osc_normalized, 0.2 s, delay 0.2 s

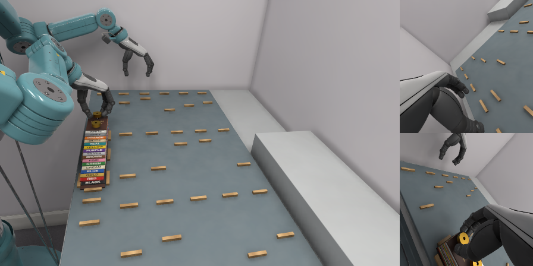R 334 171 86, 1 0 -100, 93 36 1, 24, tips 15 27 124, 24 66 125, 7 66 125. L 473 459 104, 0 0 -100, -100 0 0, 66, tips 15 -7 124, 21 -87 126, 4 -87 125. Base. Camera 413 -629 512, 26 81 -52, 97 -24 10

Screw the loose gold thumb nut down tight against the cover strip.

[0.001, -0.002, 0.000, -0.008, 0.003, 0.615, 0.43, 0.000, 0.000, 0.000, 0.000, 0.007, -0.001, 0.000, 0.000, 0.000, 0.000, 0.000, 0.000, 0.000, 0.000, 0.000, -0.36, 0.000, 0.000, 0.000, 0.000, 0.000, 0.000, 0.000, 0.000, 0.000, 0.000, 0.000, 0.000]
